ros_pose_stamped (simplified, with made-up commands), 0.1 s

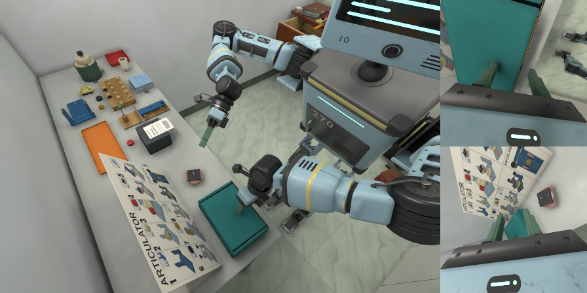R 542 -220 194, 76 32 -57, -33 -56 -76, 40. L 518 13 70, 16 -1 -99, -99 2 -16, 64. Base. Camera 765 177 781, -36 -48 -80, -81 59 1
right_pose: {position: {x: 0.5423, y: -0.2198, z: 0.1940}, orientation: {x: -0.821, y: 0.333, z: -0.327, w: 0.330}}
right_gripper: {position: 0.0405}
left_pose: {position: {x: 0.5181, y: 0.0128, z: 0.0698}, orientation: {x: -0.699, y: 0.711, z: -0.060, w: 0.055}}
left_gripper: {position: 0.0643}
base: {forward: 0.0000, left: 0.0000, turn_left: 0.000}

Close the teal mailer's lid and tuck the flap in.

right_pose: {position: {x: 0.5402, y: -0.2321, z: 0.1930}, orientation: {x: -0.815, y: 0.346, z: -0.328, w: 0.330}}
left_pose: {position: {x: 0.5182, y: 0.0151, z: 0.0828}, orientation: {x: -0.702, y: 0.708, z: -0.060, w: 0.055}}
left_gripper: {position: 0.0641}
base: {forward: 0.0000, left: -0.0002, turn_left: 0.000}
